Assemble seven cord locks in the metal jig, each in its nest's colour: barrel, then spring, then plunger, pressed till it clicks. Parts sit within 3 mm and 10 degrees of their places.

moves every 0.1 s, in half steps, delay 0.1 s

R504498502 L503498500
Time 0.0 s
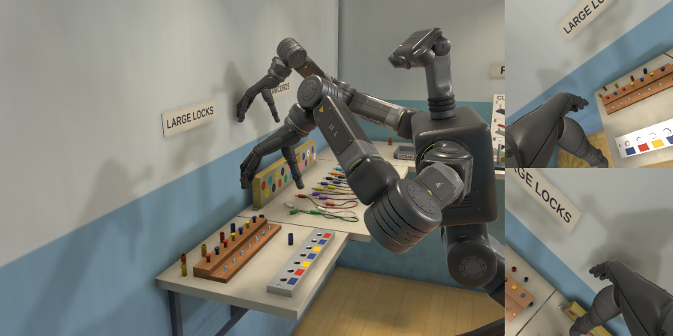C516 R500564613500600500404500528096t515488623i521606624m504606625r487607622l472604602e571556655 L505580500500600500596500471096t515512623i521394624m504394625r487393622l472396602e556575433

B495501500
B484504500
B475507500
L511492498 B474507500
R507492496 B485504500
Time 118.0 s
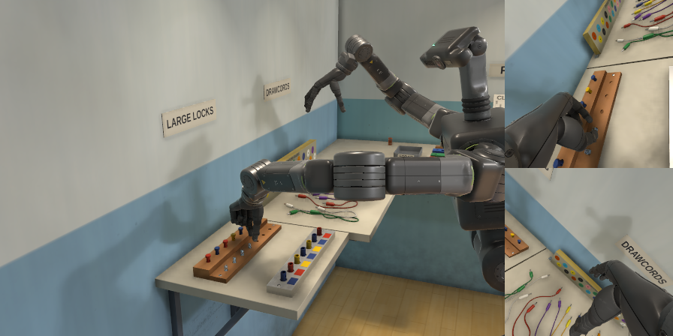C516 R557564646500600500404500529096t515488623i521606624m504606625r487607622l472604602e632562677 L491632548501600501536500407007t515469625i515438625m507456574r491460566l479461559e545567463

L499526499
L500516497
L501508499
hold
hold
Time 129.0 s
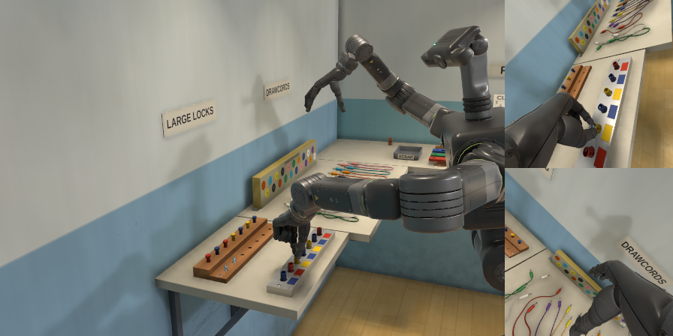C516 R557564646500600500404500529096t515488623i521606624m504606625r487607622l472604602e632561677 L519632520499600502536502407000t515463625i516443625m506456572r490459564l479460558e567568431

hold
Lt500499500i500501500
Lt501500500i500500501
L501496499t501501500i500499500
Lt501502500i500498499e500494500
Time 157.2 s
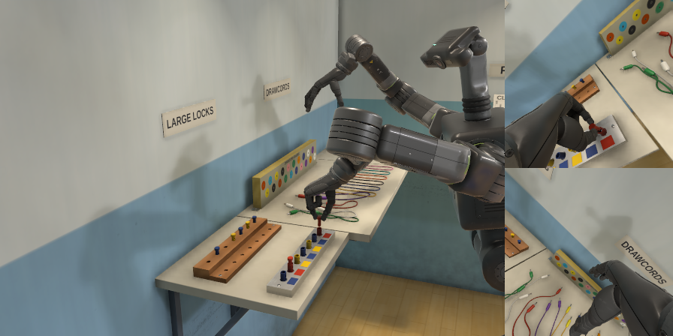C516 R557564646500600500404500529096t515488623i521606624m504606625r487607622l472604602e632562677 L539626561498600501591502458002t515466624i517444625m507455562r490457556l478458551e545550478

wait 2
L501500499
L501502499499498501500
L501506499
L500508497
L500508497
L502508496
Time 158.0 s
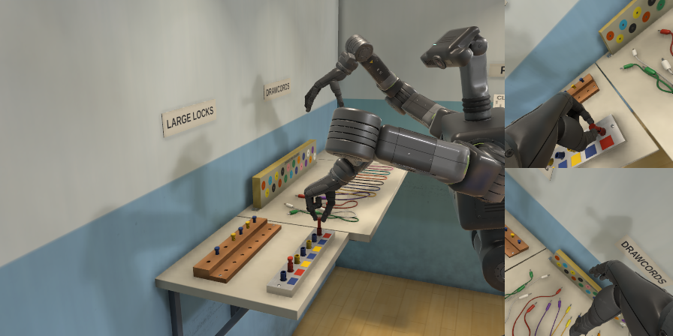C516 R557564647500600500404500529096t515488623i521606624m504606625r487607622l472604602e632562677 L539627562497600500591502459002t515466624i517444625m507455562r490457556l478458551e545550479

L503510497
L501510499
L501508499
L501508499t502489497i501510497
L501508499
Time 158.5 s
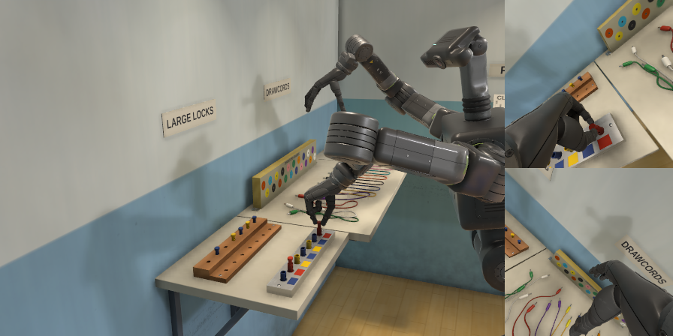C516 R557564646500600500404500529096t515488623i521606624m504606625r487607622l472604602e632562677 L539630561497600500591502459002t515466624i517444625m507455562r490457556l478458551e544552480

L501510499
L500512497
L502514496
L502514496
hold
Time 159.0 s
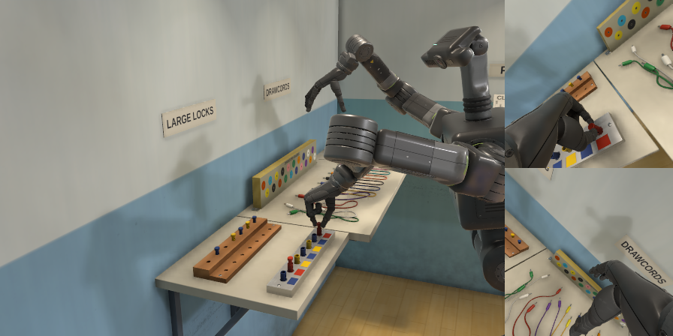C516 R557564646500600500404500529096t515488623i521606624m504606625r487607622l472604602e632562677 L539631562497600500591503459001t515466624i516443625m507455562r490457556l478458551e543553480

hold
L501502499t502493498i501508497
L501494499t501497499i501503499e503488503
L501494499t500501500i500499500e503492503
L503496497t500501500e501498501
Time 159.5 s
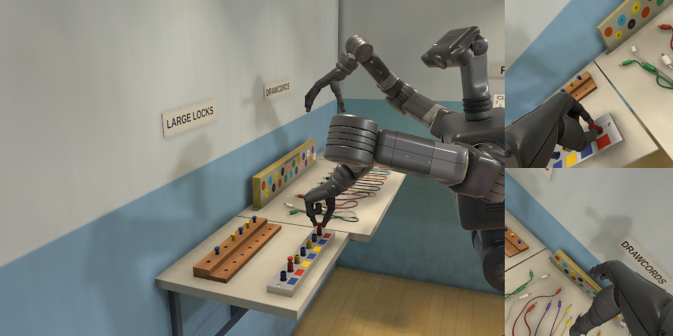C516 R557564646500600500404500529096t515488623i521606624m504606625r487607622l472604602e631562677 L539631561497600500591503459002t515466624i516443625m507455562r490457556l478458551e544553480

Lt500501500i500498500e501496501
L503496497t500502500i500498500
L501488499t500505500i499494500m500500502r500501501l500501501
L500480497i499494500r500501502
L499472499t500502501m500502507r500502506l501502505
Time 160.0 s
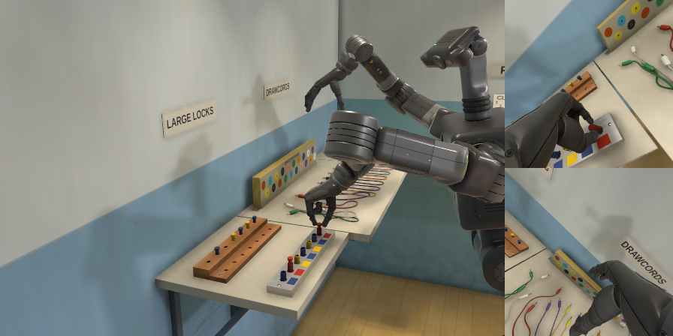C516 R557564646500600500404500529096t515488623i521606624m504606625r487607622l472604602e632562677 L540630562497600500591502459007t515470624i516440626m507455563r490457556l478458551e544551480

L493470501m500502508r500501504l501501503
L473478512r500503504l501501506
L450488522m499499504r500502503l500501504
L424496535499502499500m500500502r500501503l500501504
L406498543m500500502e493514528
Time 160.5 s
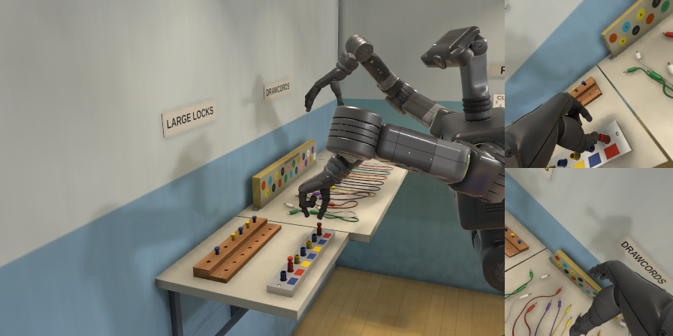C516 R557564646500600500404500529096t515488623i521606624m504606625r487607622l472604602e632562677 L534625564497600500591502459011t515472625i515435626m507457572r490461562l479460557e545550480

L396498547501502499500m500500502r500499502e491512538
L395498548501502499500
L395498548501502499500
L399498547r500500501
L413506539503502500500e492530551
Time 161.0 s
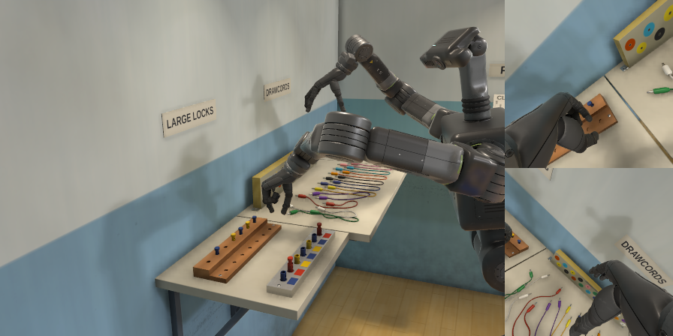C516 R557564647500600500404500529096t515488623i521606624m504606625r487607622l472604602e631562677 L508625576500600499590500457011t515472625i515435626m506457574r490460565l478461559e542554490

L434516531e495528545
L461524517
L484528506
L497526500
L501518499
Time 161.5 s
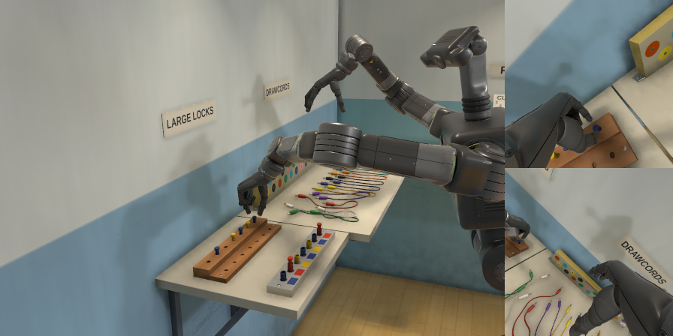C516 R557564647500600500404500529096t515488623i521606624m504606625r487607622l472604602e632561677 L494630584500600500590500456011t515472625i515435626m506457574r490460566l478461559e541561499

L501508499
hold
hold
hold
L502500496t500494500i500505500
hold
